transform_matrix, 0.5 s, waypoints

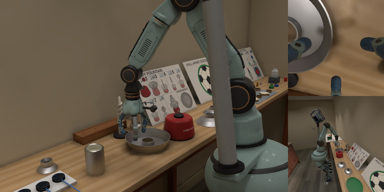R 345 137 902, 0 0 -100, 18 98 0, 80, tips 0 -48 146, 41 24 147, -41 24 147. Base. Camera -422 921 1369, 64 -72 -27, -75 -66 -3
matrix: -0.984 0.177 0.002 0.345 0.178 0.984 0.002 0.137 -0.002 0.002 -1.000 0.902; gripper: 0.080; thumb: 0.000 -0.048 0.146; index: 0.041 0.024 0.147; middle: -0.041 0.024 0.147
base: 0.000 0.000 0.000

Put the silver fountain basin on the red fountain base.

matrix: -0.734 0.679 0.002 0.360 0.679 0.734 -0.002 0.060 -0.003 0.000 -1.000 0.879; gripper: 0.079
